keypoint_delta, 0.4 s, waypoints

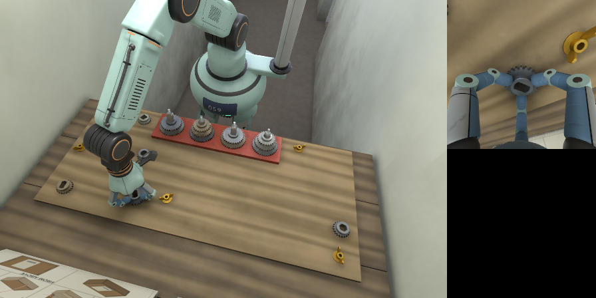R -235 710 346, 0 100 -1, 27 -1 -96, 33, tips 0 -24 132, 21 13 132, -21 12 132. Base. Camera 730, 3 81 59, 100 -3 0

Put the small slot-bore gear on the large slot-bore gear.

R500499500503500483494501518t500509495i485491490m514492491 B500500500
